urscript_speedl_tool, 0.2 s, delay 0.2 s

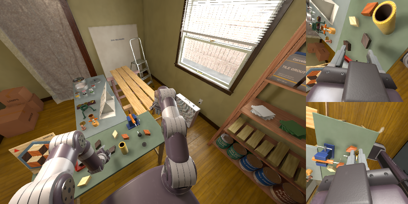R 46 721 630, 0 100 0, 85 0 -53, 13. L -362 808 321, -22 72 65, 58 63 -51, 67. Base. Camera 1810, 0 68 74, 100 0 0

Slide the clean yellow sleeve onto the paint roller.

speedl(in_tool([0.000, 0.000, 0.000, 0.00, 0.00, 0.00]), a=5) # right
rq_move(254) # right
speedl(in_tool([0.106, 0.140, -0.020, -0.13, 0.26, -1.22]), a=5) # left
rq_move(69) # left
set_base([0.000, 0.000, 0.00])
